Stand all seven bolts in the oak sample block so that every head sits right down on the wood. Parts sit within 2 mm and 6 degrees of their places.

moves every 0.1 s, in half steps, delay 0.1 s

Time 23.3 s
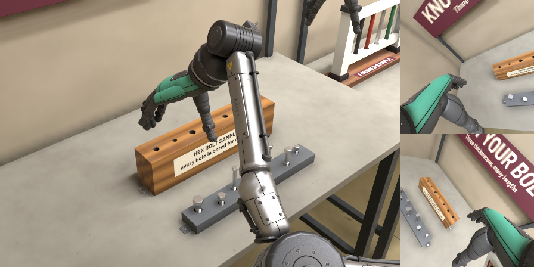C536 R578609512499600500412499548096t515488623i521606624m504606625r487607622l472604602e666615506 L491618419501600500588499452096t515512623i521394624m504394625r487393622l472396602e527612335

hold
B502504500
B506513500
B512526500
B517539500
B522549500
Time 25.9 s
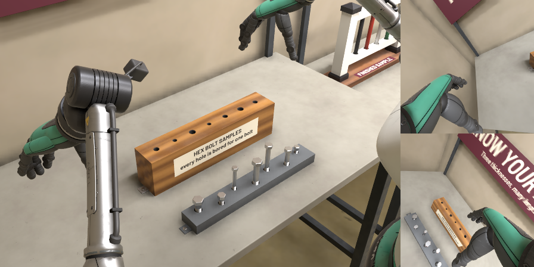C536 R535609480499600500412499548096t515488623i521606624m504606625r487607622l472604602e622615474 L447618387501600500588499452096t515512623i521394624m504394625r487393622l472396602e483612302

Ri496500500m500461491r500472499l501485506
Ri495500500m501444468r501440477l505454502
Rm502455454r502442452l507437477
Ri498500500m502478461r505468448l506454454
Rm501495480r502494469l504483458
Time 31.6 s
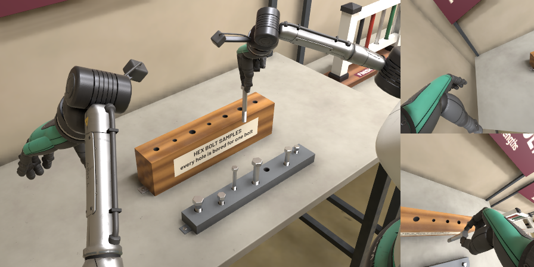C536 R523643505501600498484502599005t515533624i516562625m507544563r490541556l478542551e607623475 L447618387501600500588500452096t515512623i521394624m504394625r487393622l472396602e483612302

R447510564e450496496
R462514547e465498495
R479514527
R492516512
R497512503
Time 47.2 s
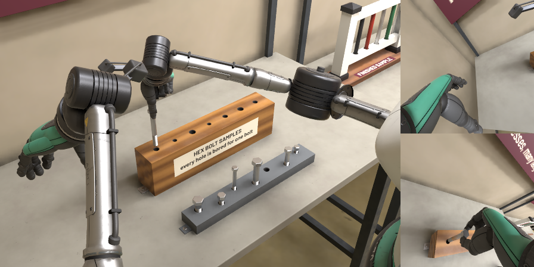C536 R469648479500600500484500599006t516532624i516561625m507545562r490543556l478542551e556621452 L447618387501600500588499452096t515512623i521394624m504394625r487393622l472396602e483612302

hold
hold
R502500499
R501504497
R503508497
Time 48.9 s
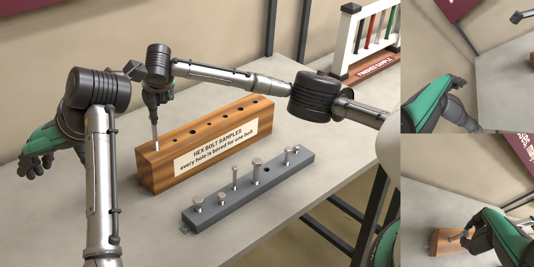C536 R469652479500600500484500599006t516532624i516561625m507545562r490543556l478542551e557624453 L447618387501600500588499452096t515512623i521394624m504394625r487393622l472396602e483612302

R504540498
R502548499
R502552499e506518504
R502552499
R502550499
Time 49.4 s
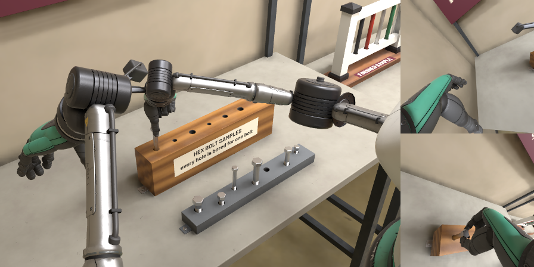C536 R470663478500600500484500599006t516532624i516561625m507545562r490543556l478542551e559629454 L447618387501600500588499452096t515512623i521394624m504394625r487393622l472396602e483612302

R502550499
R500538500
R500526500t501509498i501490497
R502512499t500503499i500497499
R502504499t500499500i500501500
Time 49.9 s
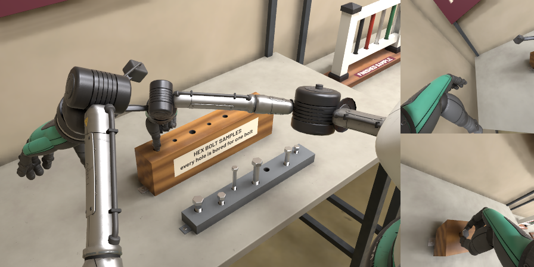C536 R470673479500600500484500599006t516532624i516561625m507545562r490543556l478542551e560633454 L447618387501600500588499452096t515512623i521394624m504394625r487393622l472396602e483612302

Rt500499500i500501500
Rt499498500i500501500
Rt500498500i500502500
Rt500495500i500505500m500500502r500499501l500499501
Rt500495500i500505500m500499506r500497503l501497503
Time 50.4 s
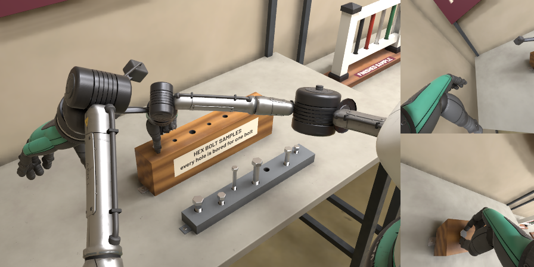C536 R470674479500600500484500599011t516529624i516565625m507545562r490542556l478542551e560634454 L447618387501600500588499452096t515512623i521394624m504394625r487393622l472396602e483612302

Rt499496500m500498507r500498506l501497504
Rm500499507l501499505
R500492500i499501500m500500506r500500503l500500503
R502476499t500499500m500501503r500500502l500500502
R516466497m500500502r500500502l500500502
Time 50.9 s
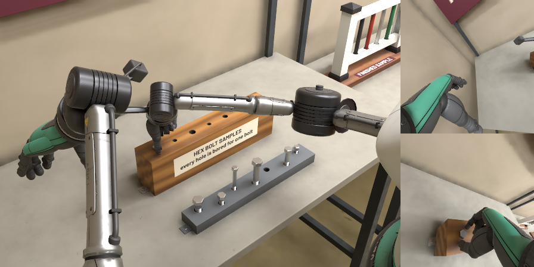C536 R470673479500600500485500599017t515525624i515569625m507543572r490540562l478539556e560633454 L447618387501600500588499452096t515512623i521394624m504394625r487393622l472396602e483612302

R542466492r500500502
R572476490t500497500i500502500r500500502l501500502
R597486488r500500502e582510558
R614494485e593510558
R619500483m500500501l500500501e599510551
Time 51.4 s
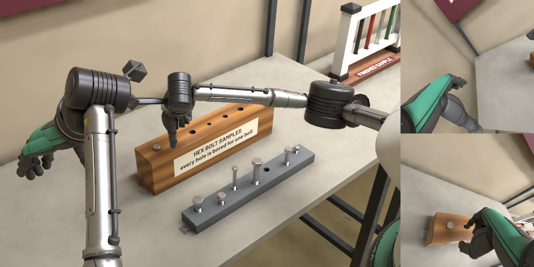C536 R485666476499600501485499599020t515522624i515571625m507543574r490540565l479539559e576634465 L447618387501600500588499452096t515512623i521394624m504394625r487393622l472396602e483612302

R618500481e599508542
R618502481e599502533
R617502484e601496526
R617504484e603490521
R607508486e598486514
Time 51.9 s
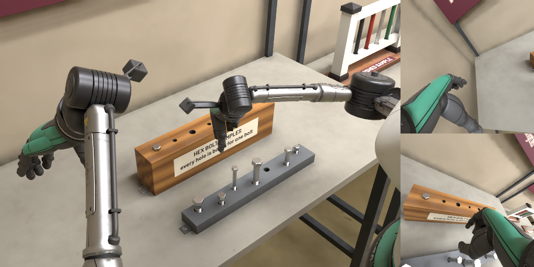C536 R514667472499600501484499599021t515522624i515572625m507543574r490540566l478539560e602635473 L447618387501600501588499452096t515512623i521394624m504394625r487393622l472396602e483612302

R592512486e584482507
R568514490
R542516492
R521514498
R506510499
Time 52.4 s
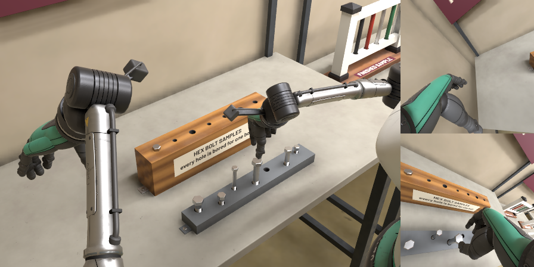C536 R532670469499600501484499599021t515522624i515572625m507543574r490540566l478539560e617631474 L447618387501600501588499452096t515512623i521394624m504394625r487393622l472396602e483612302

R502508499
hold
hold
hold
R498514501
R498528501
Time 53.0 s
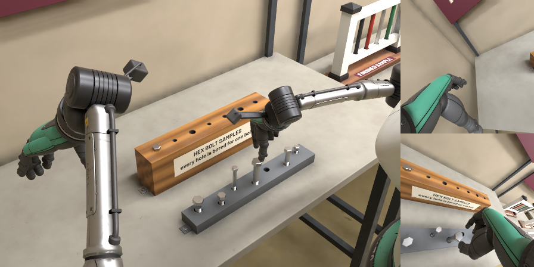C536 R533671469500600500484500599021t515522624i515572625m507543574r490540566l478539560e617632474 L447618387501600500588499452096t515512623i521394624m504394625r487393622l472396602e483612302

R500536500
R500530500t500502500i500497500
R500522500t500504500i500495500
R500512500i500495500
Rt500503500i500495500
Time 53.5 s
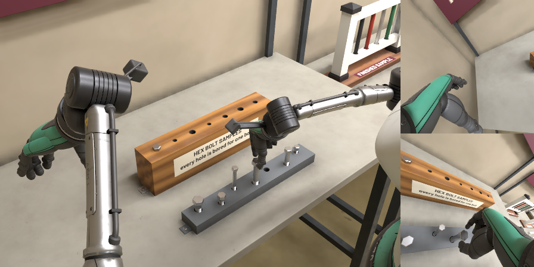C536 R532679469500600500485500599017t515524624i515568625m507543574r490540566l478539560e617634473 L447618387501600500588499452096t515512623i521394624m504394625r487393622l472396602e483612302

Rt500503500i500495500
Ri500495500
Rt500503500i501495500
Rt499500500i500498499
Rt500505499i501494498m500500499l501500499
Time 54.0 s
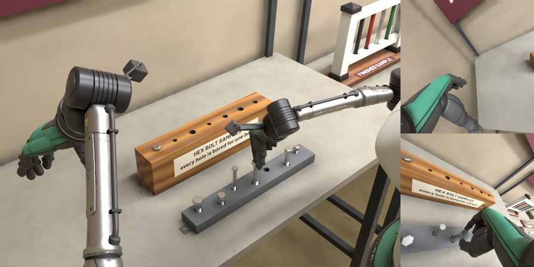C536 R532679469500600500484500599012t515527624i515563626m507543574r490540566l478539560e617634473 L447618387501600500588499452096t515512623i521394624m504394625r487393622l472396602e483612302

Rt501510498i502490497m500500497r500500497l501500497
R500490500t502513497i502488497
R500474500m500500497r500500497l501500497
R500446500t501513496i501487496m500500497r500500497l501500497
R497416499m500500497
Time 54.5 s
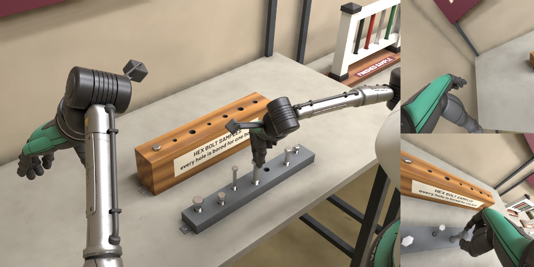C536 R532676469500600500485500599010t516528624i516562626m507543571r490540562l479539556e617633473 L447618387501600500588499452096t515512623i521394624m504394625r487393622l472396602e483612302

R487394506t501513497m500500497r500500497l500500498
R472388516m500500497r500501497l500500498
R453402532e443482503
R433422547m500500497r500501498l500501498
R417446556
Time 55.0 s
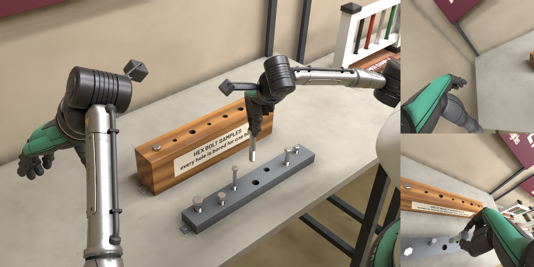C536 R526652474500600500484500599010t515528624i515562625m507543567r490541558l479539553e605628474 L447618387501600500588500452096t515512623i521394624m504394625r487393622l472396602e483612302

R407466562
R403484564m500501498r500501499l500501499
R402496566
R411504561e428486479
R423510553r499501499l500501499
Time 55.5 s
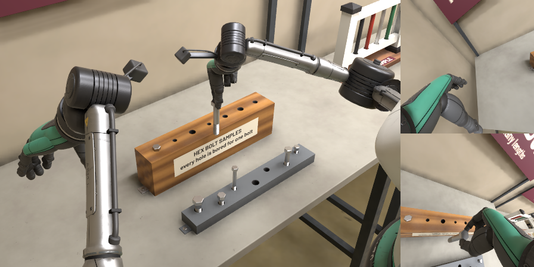C536 R503645490501600499484501599010t515528624i515562625m507544563r490542557l478541551e585627470 L447618387501600500588500452096t515512623i521394624m504394625r487393622l472396602e483612302

R443512540
R467518523
R485516511
R495512504
R500506500
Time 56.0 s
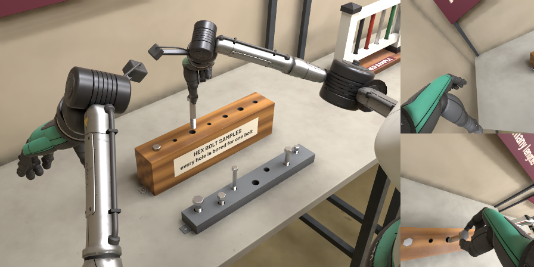C536 R492649497500600500484500599010t515528624i515562625m507545563r490542556l478542551e578626468 L447618387501600500588499452096t515512623i521394624m504394625r487393622l472396602e483612302

hold
hold
hold
R500500500
R498502501
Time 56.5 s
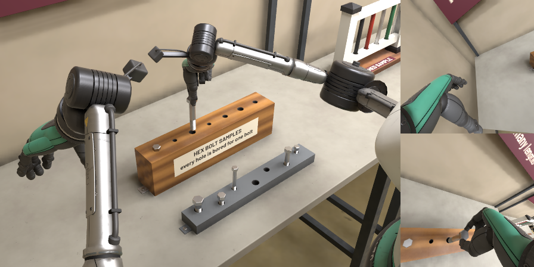C536 R492650497500600500484500599010t515528624i515562625m507545563r490542556l478542551e578627468 L447618387501600500588499452096t515512623i521394624m504394625r487393622l472396602e483612302

R496506502
R496510500
R497510499
R500510500
R500508500
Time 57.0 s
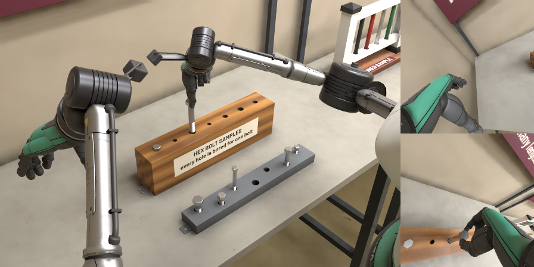C536 R491652497500600500484500599010t515528624i515562625m507545563r490542556l478542551e578628468 L447618387501600500588499452096t515512623i521394624m504394625r487393622l472396602e483612302

R502508499
R502508499
R503510501
R502510499
R502510499
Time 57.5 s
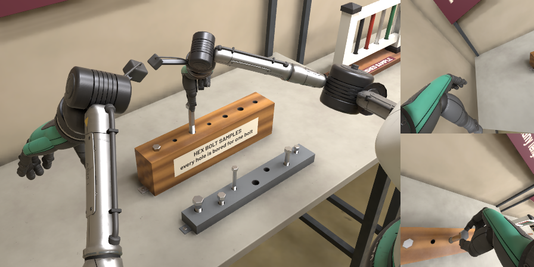C536 R491655497500600500484500599010t515528624i515562625m507545563r490542556l478542551e579629468 L447618387501600500588499452096t515512623i521394624m504394625r487393622l472396602e483612302

R502510499
R503510501
R502510499
R502510499
R502510499
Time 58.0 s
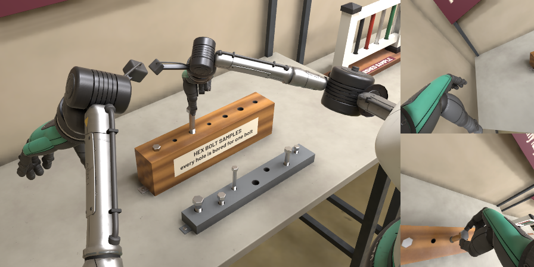C536 R492658497500600500484500599010t515528624i515562625m507545563r490542556l478542551e580630468 L447618387501600500588499452096t515512623i521394624m504394625r487393622l472396602e483612302

R502510499
R500510500
R500510500
R500510500
R502510499
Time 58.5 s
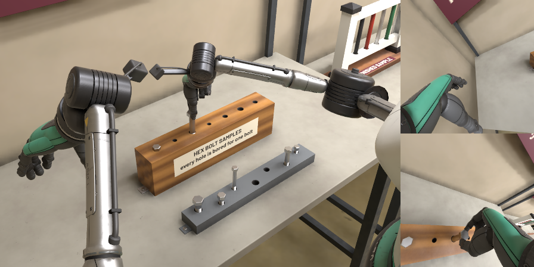C536 R492661497500600500485500599010t515528624i515562625m507545563r490542556l478542551e580632468 L447618387501600500588499452096t515512623i521394624m504394625r487393622l472396602e483612302

R502510499
R502510499
R500510500
R500510500
R500508500
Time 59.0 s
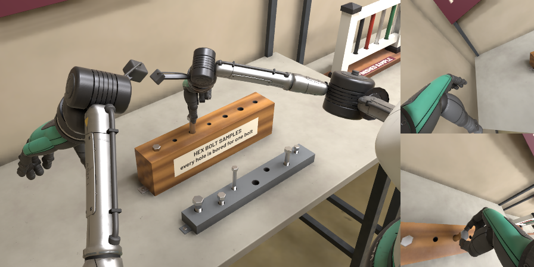C536 R492664497500600500484500599010t515528624i515562625m507545563r490542556l478542551e580633468 L447618387501600500588499452096t515512623i521394624m504394625r487393622l472396602e483612302

R502508499
R502510499
R502512499
R500498500
hold
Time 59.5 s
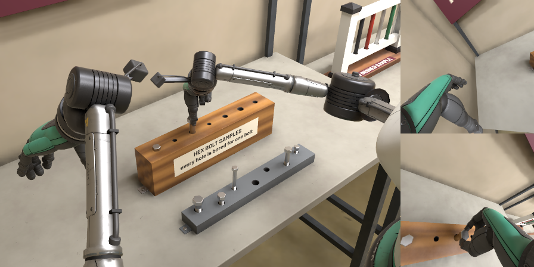C536 R492666497499600500485499599010t515528624i515562625m507545563r490542556l478542551e581633468 L448618386501600501588500452096t515512623i521394624m504394625r487393622l472396602e483612302

hold
hold
hold
hold
R500484500
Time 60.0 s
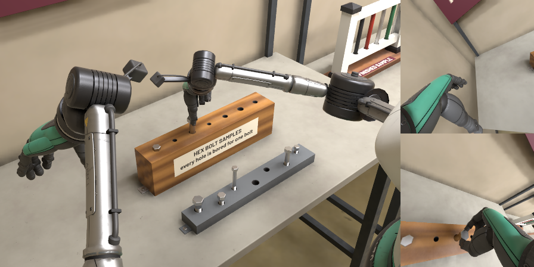C536 R492665497500600500484500599010t516528624i515561625m507545563r490542556l478542551e580633468 L447618387501600500588499452096t515512623i521394624m504394625r487393622l472396602e483612302

R500466500
R500436500t502514496i502488496r500501500
R502420499
R505422502
R513438510
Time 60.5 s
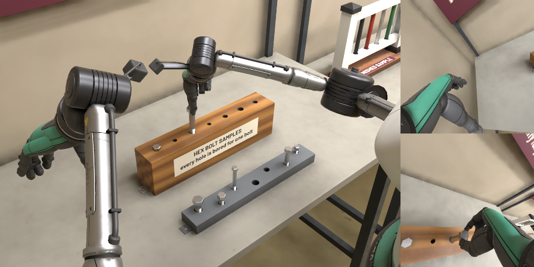C536 R492653497499600500484500599010t516528624i515562625m507545563r490543556l478542550e579628468 L447618387501600500588499452096t515512623i521394624m504394625r487393622l472396602e483612302

R540462533
R568480556
R585494570e576496528
R588498571e578494525
R587500569e579494520
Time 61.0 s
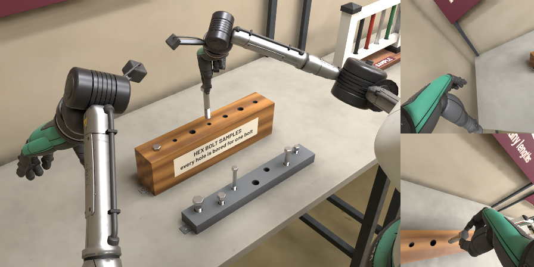C536 R506646509500600500484500599010t516528624i515562625m507545563r490543556l478542550e592626473 L447618387501600500588499452096t515512623i521394624m504394625r487393622l472396602e483612302

R583502566499502498500
R571504558
R557508545
R537512530
R522514515
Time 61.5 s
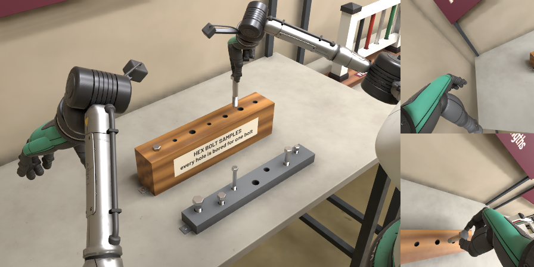C536 R524648523500600500485500599010t516528624i515562625m507545563r490543556l478542550e606626475 L447618387501600500588499452096t515512623i521394624m504394625r487393622l472396602e483612302

R509512505
R503508501
hold
hold
Rt500513496
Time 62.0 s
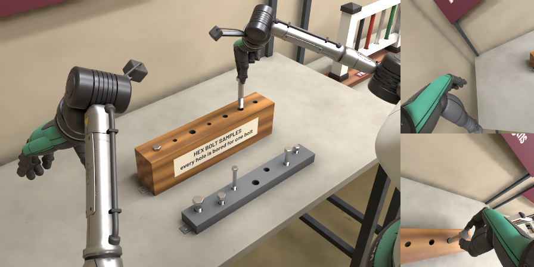C536 R525651524500600500485500599010t516528624i515562625m507545563r490543556l478542550e608627475 L447618387501600500588499452096t515512623i521394624m504394625r487393622l472396602e483612302

hold
hold
R500500500
R501504502
R501508502
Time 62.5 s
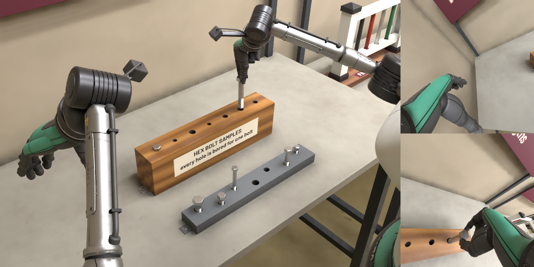C536 R525651524500600500485500599010t516528624i515562625m507545563r490543556l478542550e608627475 L447618387501600500588499452096t515512623i521394624m504394625r487393622l472396602e483612302

R501510502
R500510500
R500510500
R502506499
R502502499
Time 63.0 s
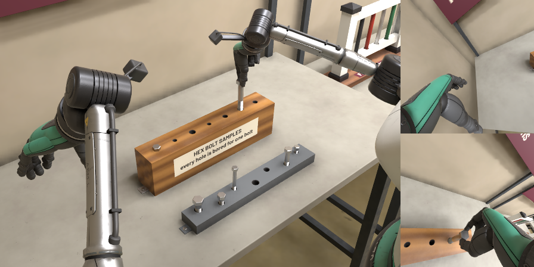C536 R525654525500600500485500599010t516528624i515562625m507545563r490543556l478542550e608628475 L447618387501600500588499452096t515512623i521394624m504394625r487393622l472396602e483612302

hold
hold
R501514497500498500500
R503530497500496500500
R506548498500496500500
R504554498498496501500
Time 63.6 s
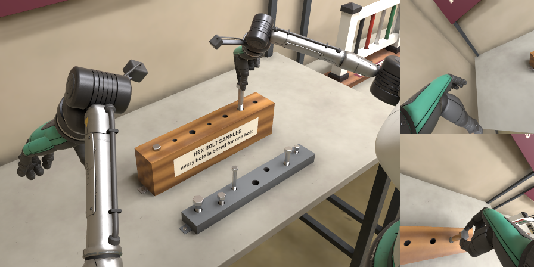C536 R526658524500600500484500599010t516528624i515562625m507545563r490543556l478542550e610629474 L447618387501600500588499452096t515512623i521394624m504394625r487393622l472396602e483612302

R502560499498494501500
R500558500500494500500
R502548499500494500500
R502532499t500510498i501491498
R502516499t500503499i500497499
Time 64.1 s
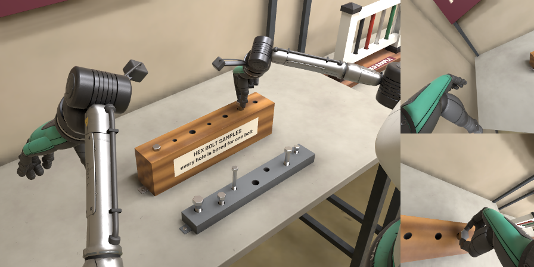C536 R526672524500600499479501598010t516528624i515562625m507545563r490543556l478542550e613632474 L447618387501600500588499452096t515512623i521394624m504394625r487393622l472396602e483612302

Rt500499500i500501500
R502500499t500499500i500501500
Rt500498500i500501500
Rt500498500i500502500
Rt500495500i500507500m500500502r500499501l500499501
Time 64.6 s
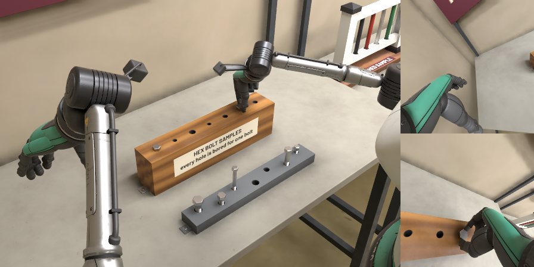C536 R526673524500600499479501598014t516526624i515565626m507545563r490543556l478542550e613632474 L447618387501600500588499452096t515512623i521394624m504394625r487393622l472396602e483612302

Ri500508500m500498504r500500503l501497503
Rm499498507r500499504l500499504
Rm499499507r500497504l501498504
R499492498m500501506r500498505l501499505
R499478498r500500504
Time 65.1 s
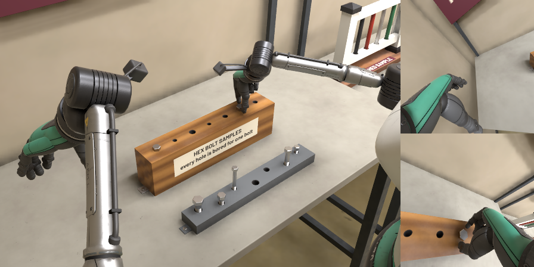C536 R526673524500600499479501598022t516521624i515573626m506543572r490540562l478539556e613632474 L447618387501600500588499452096t515512623i521394624m504394625r487393622l472396602e483612302

R498468486r500500504l500501503
R496466460500502500500m500500501r500500502l500500502e505484502
R492474432t500504500i500495499r500500502
R490484406500504500500r500500501
R487496390t500504500i500496500
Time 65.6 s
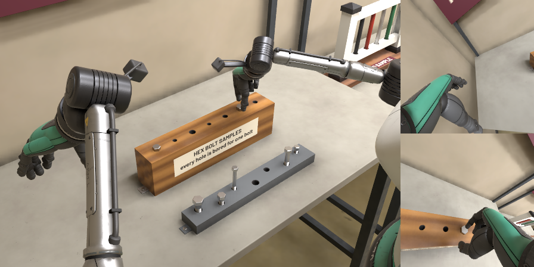C536 R524667512500600500481500598017t516524624i515569625m507543574r490540566l478539559e614630474 L447618387501600500588499452096t515512623i521394624m504394625r487393622l472396602e483612302

R487498386500502500500i500497500
R486500384500502500500i500499500
R486502384t499502500i500497500
R487506386497502499500t500507499i501493499m500500498r500500498l501501498
R485508386497502499500t500501500i500499500m499500500r500499500l501500500
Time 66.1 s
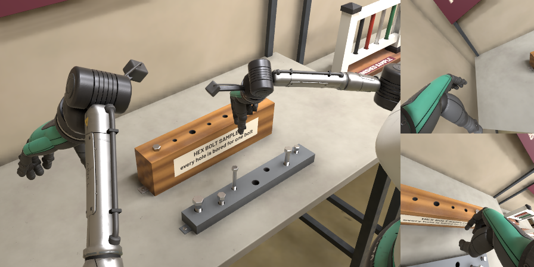C536 R521667484499600500482500598011t515528624i516565625m507543573r490540566l479539559e609633474 L447618387501600500588499452096t515512623i521394624m504394625r487393622l472396602e483612302

R488512396499504498500t500498500i500503500r500500501e454516494
R489516411i499504501m500500502r500500501l500500501
R493518438
R495520463
R499516483498502501500
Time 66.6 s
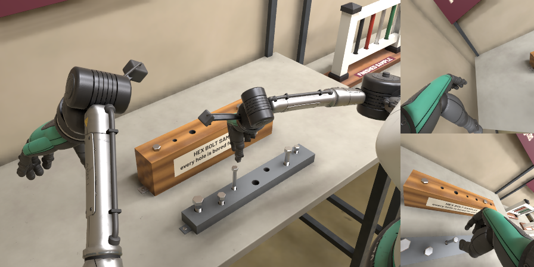C536 R518671464500600500484500599014t515526624i515567626m507543574r490540566l479539559e600637472 L447618387501600500588499452096t515512623i521394624m504394625r487393622l472396602e483612302

R499512494
hold
R500502500
hold
hold
R501514502
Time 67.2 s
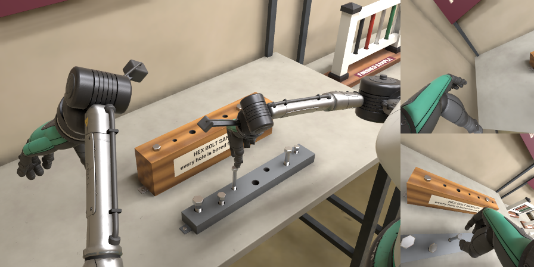C536 R518672463500600500485500599014t515526624i515567626m507543574r490540566l479539559e600638472 L447618387501600500588499452096t515512623i521394624m504394625r487393622l472396602e483612302

R501528502
R500532500
R500526500t500502500i500495499
R500518500t500504500i500493499
R500512500
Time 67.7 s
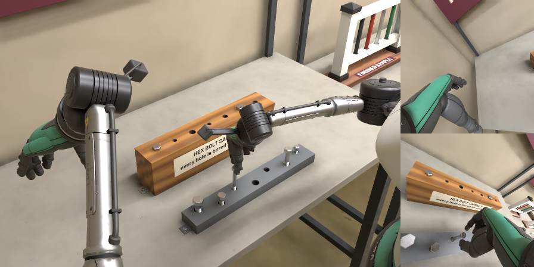C536 R518679464500600499485500599011t515528624i515563625m507543574r490540566l479539559e601640472 L447618387501600500588499452096t515512623i521394624m504394625r487393622l472396602e483612302

Rt500504500i501496500
Rt500503500i501497500
Rt500503500i501497500
Rt500503500i500496500
Rt500501500i500499500
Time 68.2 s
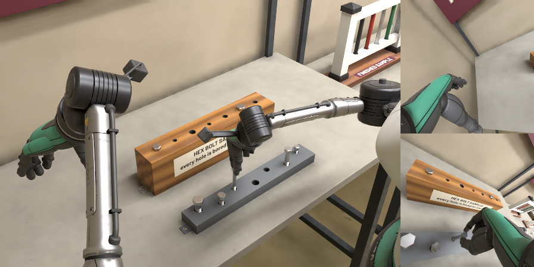C536 R518680464500600500485500599005t515532624i516559625m507543575r490540566l479539559e601640471 L447618387501600500588499452096t515512623i521394624m504394625r487393622l472396602e483612302

Rt500506498i500495498m500500498r500500499l500500499
Rt501511497i502490496m500500497r500500497l501500497
R500492500t501512496i502489496m500500497
R500478500i502489496m500500497r500500497l501501497
R500450500m500500497r500500497l501500497
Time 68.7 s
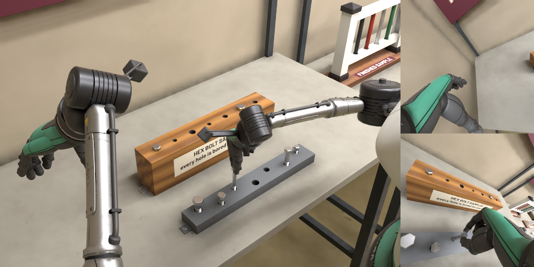C536 R518678464500600500485500599002t515533624i517558625m507543571r490540563l479539556e601640472 L447618387501600500588499452096t515512623i521394624m504394625r487393622l472396602e483612302

R500420500t501511497m500500497l500500498
R495400509m500500497r500500497l500500498e484456509
R491394524e486430513
R483404547m500500497r500501497l500501498e491434510
R476420569e491452504
